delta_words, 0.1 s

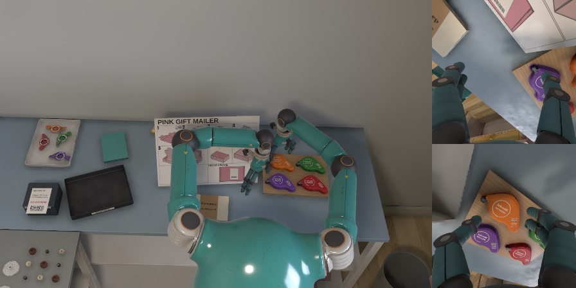R 321 1575 1183, 2 100 1, 83 -2 56, 77, tips 0 -48 145, 12 46 147, -12 46 147. L 214 1565 1038, -3 99 -14, 67 12 73, 126, tips 0 75 145, 12 -74 147, -12 -74 147. Base. Camera 1652, 2 79 62, 100 -3 0

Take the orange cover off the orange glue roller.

R down 2 ccw 1 open 1t500500500i500501500m500501500 L right 0 tipaway 0
